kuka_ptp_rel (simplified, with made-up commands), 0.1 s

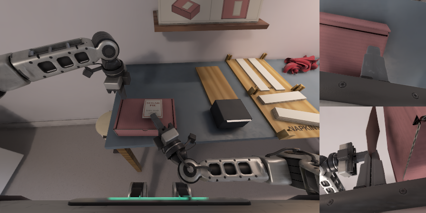R joints 27 33 -93 120 -67 -61 5, 350 22 106, 87 50 0, 0 1 -100, 0. L joints 77 38 -83 99 80 -91 -33, 451 152 115, 0 0 -100, 100 -5 0, 0. Torso joints 404. Base. Head 0 53. Camera 114 0 488, 60 0 -80, 0 -100 0

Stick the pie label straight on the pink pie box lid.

R: PTP_REL {A1 -0.60, A2 -0.99, A3 0.20, A4 -1.12, A5 1.02, A6 0.12, A7 0.18}
R: GRIP(0.3)
L: PTP_REL {A1 0.03, A2 -0.03, A3 0.00, A4 0.04, A5 0.00, A6 -0.04, A7 0.07}
